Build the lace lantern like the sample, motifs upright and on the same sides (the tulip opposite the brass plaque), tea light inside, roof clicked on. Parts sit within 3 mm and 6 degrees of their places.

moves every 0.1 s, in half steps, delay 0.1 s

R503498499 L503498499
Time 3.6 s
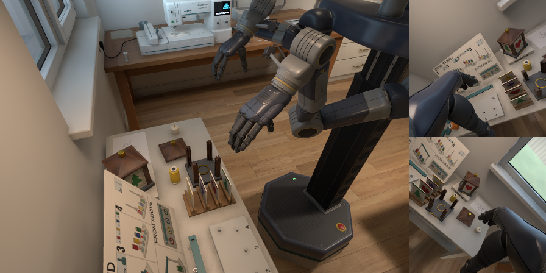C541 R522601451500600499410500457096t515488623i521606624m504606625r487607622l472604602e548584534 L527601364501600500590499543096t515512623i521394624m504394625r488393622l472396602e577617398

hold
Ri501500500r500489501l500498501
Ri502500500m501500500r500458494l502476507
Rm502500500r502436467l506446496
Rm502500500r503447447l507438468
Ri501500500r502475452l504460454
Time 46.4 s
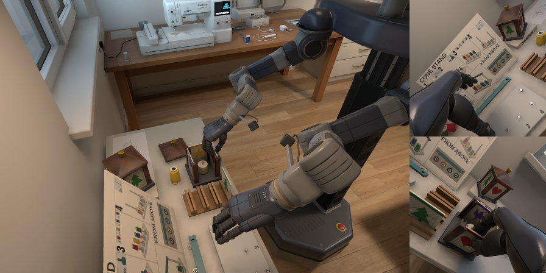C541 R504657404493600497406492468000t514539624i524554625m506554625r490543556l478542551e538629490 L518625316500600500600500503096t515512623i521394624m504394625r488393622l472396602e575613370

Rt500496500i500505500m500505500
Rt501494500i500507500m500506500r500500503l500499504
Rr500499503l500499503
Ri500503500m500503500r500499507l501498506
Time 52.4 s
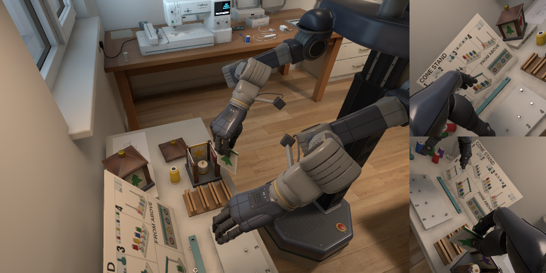C541 R513627376496600497433495426000t515540624i524553625m507554625r490542557l478541551e529611468 L518624316500600500600500503096t515512623i521394624m504394625r488393622l472396602e575614370

R487490512500462500500e497496526
R488492515500462500500e498500523
R488494515500464500500
R484496515500464500500
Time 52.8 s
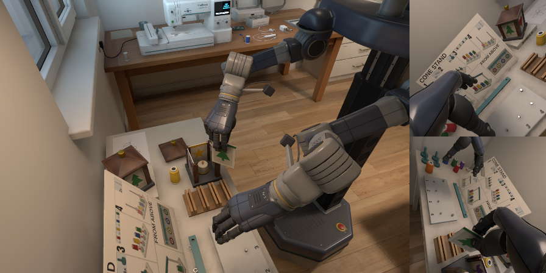C541 R510624379498600495456495410000t516540624i524553625m507554625r490542556l478541551e528610474 L518625316500600500600500503096t515512623i521394624m504394625r488393622l472396602e575613370

R480498518500462500500
R480498520500464500500
R480498520500464500500
R480498518500462500500
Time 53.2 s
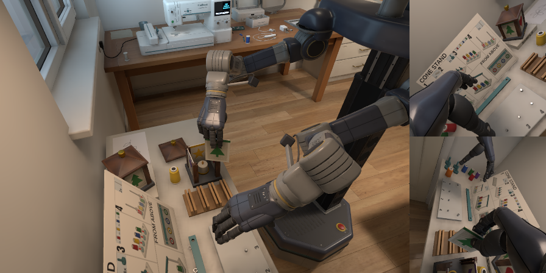C541 R506624383499600495483495402000t516540624i524553625m507554625r490542556l478541551e528611476 L518624316500600500600500503096t515512623i521394624m504394625r488393622l472396602e575613370

R480500518500462500500
R480498518500464500500
R480498520500464500500
R485498518500464500500
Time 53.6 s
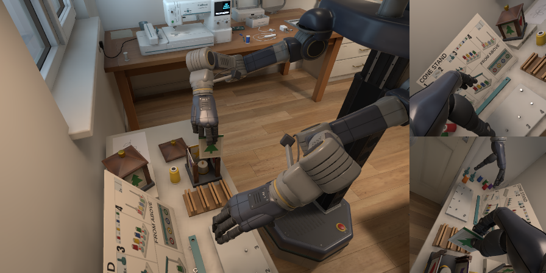C541 R501624387501600495511495401000t516540624i524553625m507554625r490542556l478541551e528609475 L518624316500600500600500503096t515512623i521394624m504394625r488393622l472396602e575613370

R489500513500466500500
R490508509500476500500
R492522510500488500500e499496497
R497522508
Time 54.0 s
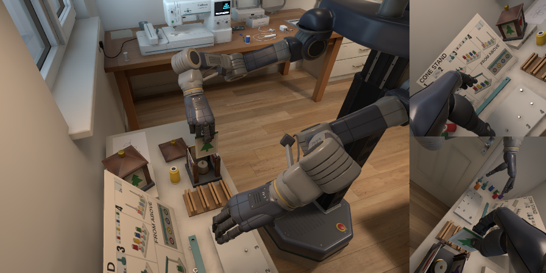C541 R498626389503600495532494405000t516540624i524553625m507554625r490542556l478541551e527606472 L518625316500600500600500503096t515512623i521394624m504394625r488393622l472396602e575613370

R498510506
R501502503
hold
hold
R502508501500504500500
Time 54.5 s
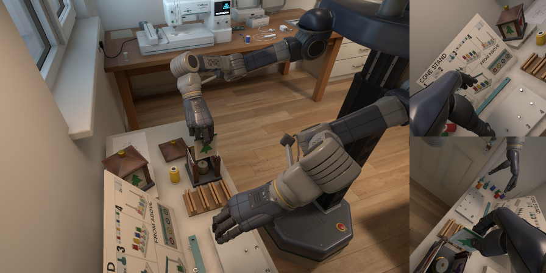C541 R497628390503600495533495406000t516540624i524553625m507554625r490542556l478541551e527607473 L518624316500600500600500503096t515512623i521394624m504394625r488393622l472396602e575613370

R503516499498508499500
R502518501
R502514501497502501500
R503512499
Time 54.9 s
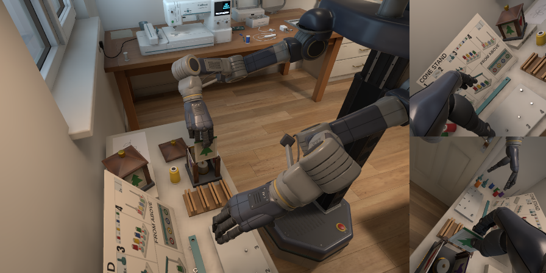C541 R497631390503600494529494405000t516540624i524553625m507554625r490542556l478541551e528609474 L518624316500600500600500503096t515512623i521394624m504394625r488393622l472396602e575613370

R502510501500500500500
R504506501
hold
hold
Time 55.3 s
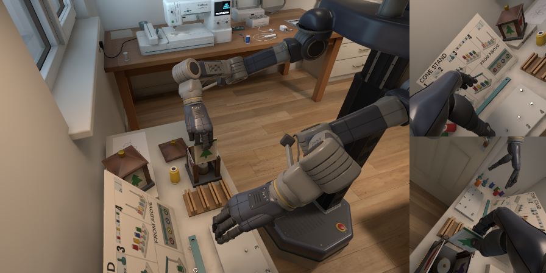C541 R497634390503600494529493405000t516540624i524553625m507554625r490542556l478541551e528611474 L518624316500600500600500503096t515512623i521394624m504394625r488393622l472396602e575613370

hold
R502512501
R503526499
R504540500
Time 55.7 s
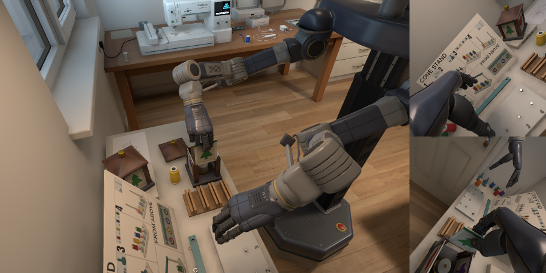C541 R497636390503600494529493405000t516540624i524553625m507554625r490542556l478541551e528611474 L518624316500600500600500503096t515512623i521394624m504394625r488393622l472396602e575613370

R502548501
R501556503
R502560501
R502554501
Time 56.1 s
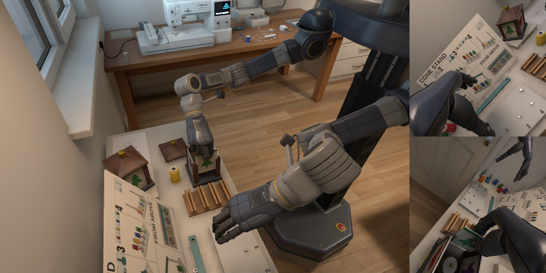C541 R497647390503600494529493405000t516540624i524553625m507554625r490542556l478541551e530617475 L518624316500600500600500503096t515512623i521394624m504394625r488393622l472396602e575613370

R504544501e506514500
R504532501
R502522501
R502510501
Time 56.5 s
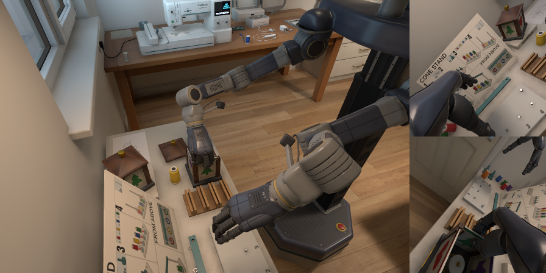C541 R497656390503600494529493405000t516540624i524553625m507554625r490542556l478541551e532621475 L518624316500600500600500503096t515512623i521394624m504394625r488393622l472396602e575613370

R502502501
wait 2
Rt502508497i499496498m499496498
Rt501503499i500499499m500499499
Rt500499500i500501500m500501500
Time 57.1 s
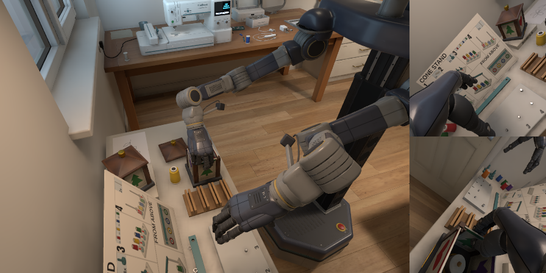C541 R497657390503600494529493405000t516540624i524553625m507554625r490542556l478541551e533622475 L518624316500600500600500503096t515512623i521394624m504394625r488393622l472396602e575613370

Rt500498500i500502500m500502500
Rt500497500i500503500m500503500
Rt500496500i500504500m500504500
Rt500494500i500507500m500506500r500500503l500500503
Rr500499504l500499503
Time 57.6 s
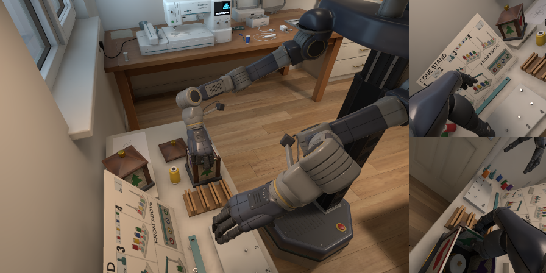C541 R497657390503600494529493405005t516537624i525557625m507558625r490542556l478541551e533622475 L518625316500600500600500503096t515512623i521394624m504394625r488393622l472396602e575613370

Ri499504500r500498507l501498506
Rl500499504
Rt500499500r500500504l500500503
Rr500500502l500500502
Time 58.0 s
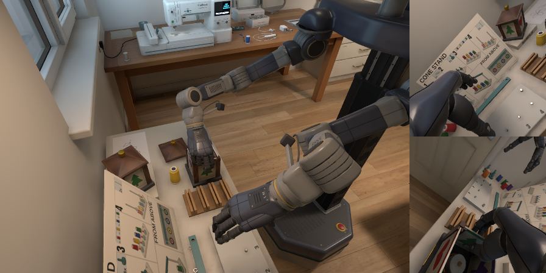C541 R497657390503600494529493405015t516532624i524562625m507562625r490540563l479540556e533622475 L518624316500600500600500503096t515512623i521394624m504394625r488393622l472396602e575613370

Rr500500502
hold
Rl500500501
R502494501500502500500t499495500i500505500m499505500r500500501
R502480501500510500500t499490500i500510500m499510500
R504464501500520500500l501499501
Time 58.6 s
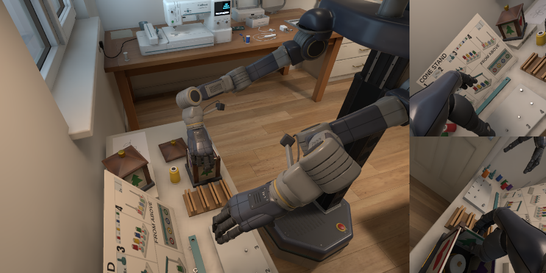C541 R497657390503600494529493404017t515531624i524563625m507563625r490540566l478540559e533622475 L518624316500600500600500503096t515512623i521394624m504394625r488393622l472396602e575613370

R504450501502528501500t500494500
R501442503503534499500
R494442511503536499500
R486450520502538501500e493484525
